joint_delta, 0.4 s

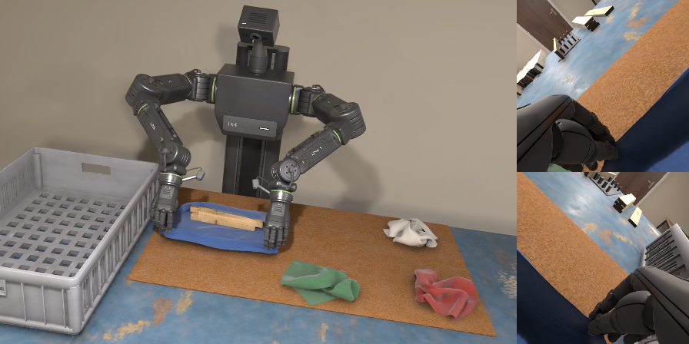R joints 101 25 -121 73 72 -44 62, 685 -140 45, 3 0 -100, 100 2 3, 0, tips 13 35 106, 18 44 106, 2 40 106, -10 38 102, -23 40 91. L joints 101 26 -121 74 71 -44 63, 680 141 39, 2 0 -100, -100 2 -2, 0, tips 14 -37 105, 18 -48 105, 5 -43 107, -11 -38 102, -23 -40 92. Torso joints 620. Base. Camera 1905 178 807, -91 -7 -41, -12 99 10

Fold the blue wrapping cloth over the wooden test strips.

R568561514618485466517500t503524491i499486494m502493496 L569549499609482476522500t501479491i499509497m499510495r500500500l499500500 B500500500
